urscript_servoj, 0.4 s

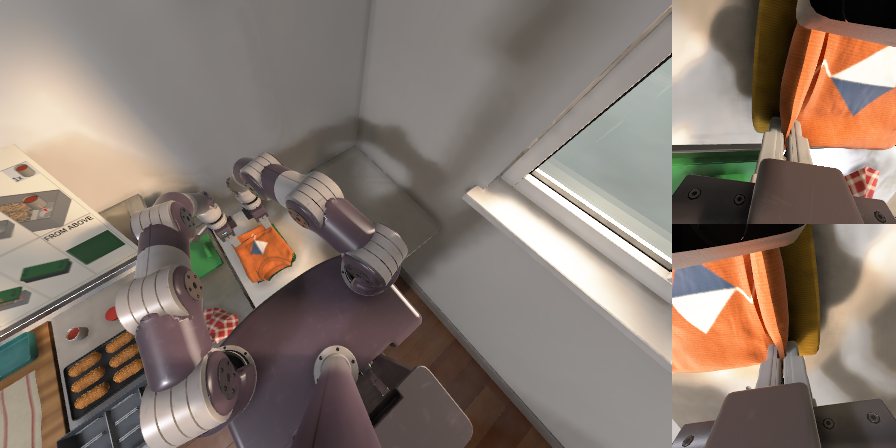R joints -15 71 22 48 4 54 -78, 492 -61 68, -26 -1 -96, 96 -1 -26, 7. L joints -13 74 14 54 4 52 -80, 496 74 68, -26 0 -97, -97 1 26, 8. Torso joints 838. Base. Camera -7 -38 893, 35 -27 -90, -61 -79 0
servoj([-0.2593, 1.2314, 0.3875, 0.8352, 0.0742, 0.9462, -1.3575]) # right
rq_move(237) # right
servoj([-0.2305, 1.2830, 0.2498, 0.9495, 0.0691, 0.9162, -1.3971]) # left
rq_move(234) # left
set_torso([0.838])
set_base([0.000, 0.000, 0.0000])

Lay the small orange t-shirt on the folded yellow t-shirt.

servoj([-0.2552, 1.2821, 0.3248, 0.8421, 0.0782, 0.9556, -1.3605]) # right
rq_move(254) # right
servoj([-0.2307, 1.3152, 0.2331, 0.9177, 0.0657, 0.9386, -1.3929]) # left
rq_move(238) # left
set_torso([0.840])
